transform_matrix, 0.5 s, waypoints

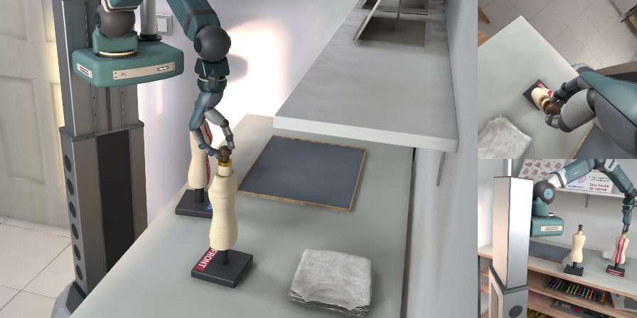R 698 -45 333, 48 36 -80, -63 -48 -60, 22, tips 14 29 124, 24 65 126, 6 66 126. Base. Camera 1679 -737 861, -73 55 -42, 59 81 3
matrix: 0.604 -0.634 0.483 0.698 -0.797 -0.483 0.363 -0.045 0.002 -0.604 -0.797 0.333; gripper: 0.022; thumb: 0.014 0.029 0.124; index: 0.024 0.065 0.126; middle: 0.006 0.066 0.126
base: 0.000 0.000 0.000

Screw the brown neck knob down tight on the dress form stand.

matrix: 0.270 -0.766 0.583 0.697 -0.963 -0.217 0.161 -0.043 0.003 -0.605 -0.796 0.334; gripper: 0.006; thumb: 0.016 0.039 0.122; index: 0.023 0.058 0.124; middle: 0.006 0.058 0.123
